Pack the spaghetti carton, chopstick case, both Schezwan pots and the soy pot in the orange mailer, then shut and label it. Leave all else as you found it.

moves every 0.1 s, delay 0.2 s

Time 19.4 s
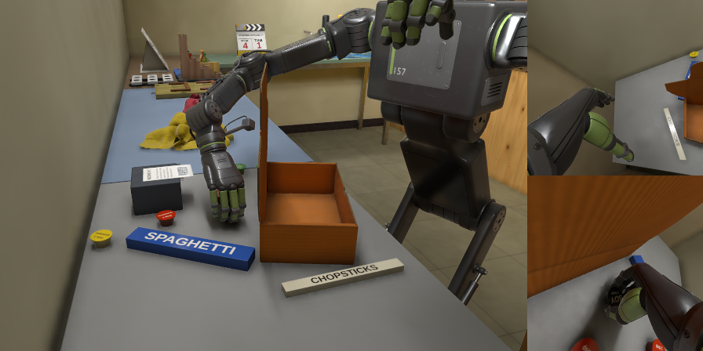C524 R481615443500600500546500411028t515524624i521567625m504567625r488561622l473563609e491552532 L546514374500600500578500563096t515512623i521394624m504394625r487393622l472396602e630504373

hold
R500490501
R500478501
R500464501
R501454501
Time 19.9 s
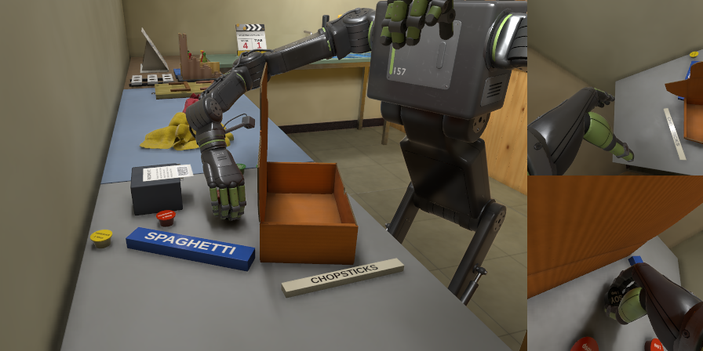C524 R481613443500600500546500411028t515524624i521567625m504567625r488561622l473563609e491551533 L546514374501600500578500563096t515512623i521394624m504394625r487393622l472396602e630504373

R501447502500500499500e493476501
R500444502500500498500e494475501
R499444503500501498500e495476499
R500444502500501498500e497478500
R501444503500501497500e497477497
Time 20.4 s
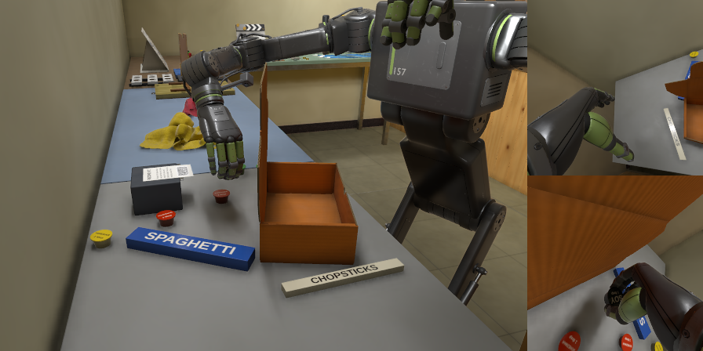C524 R481586443501600500546499411028t515524624i521567625m504567625r488561622l473563609e488540535 L546514374500600500578500563096t515512623i521394624m504394625r487393622l472396602e630505373

R501444503500502497500
R501444503499503497500
R503444504499503497500
R506445504500503497500
R509445504500504497500e501474497
